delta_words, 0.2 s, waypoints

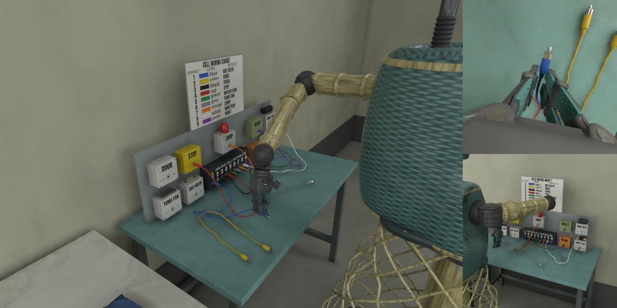R 95 696 1027, -5 99 -13, -83 -11 -55, 14. Base. Camera 775, -1 40 92, 100 3 0

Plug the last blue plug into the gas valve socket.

R left 22 up 10 near 11 tipnear 1 cw 17 tipleft 2 close 14 B500500500
